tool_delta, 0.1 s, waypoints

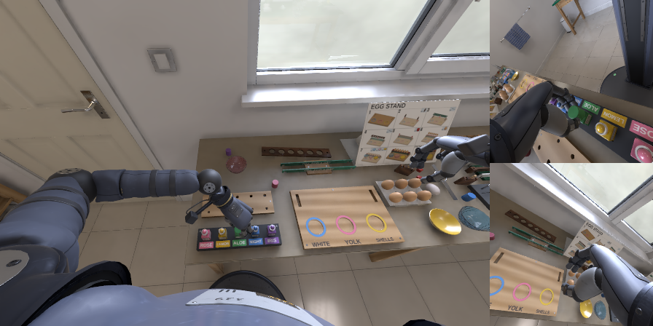R 436 362 251, 0 100 0, 16 0 99, 29, tips 15 25 124, 23 69 125, 6 69 125, -10 40 66, -22 39 59. L -23 631 196, 0 100 0, -83 0 55, 19, tips 15 -30 124, 24 -65 125, 6 -63 125, -10 -41 57, -21 -41 52. Base. Head 9 53. Camera 1504, 0 79 61, 100 0 0

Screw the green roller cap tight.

R500500499500500500499t500500500i500500500m500499500r500500500l500500500 L500500500500500580485t502481493i498510497m500509496r499498499l500500500 B500500500 E498499
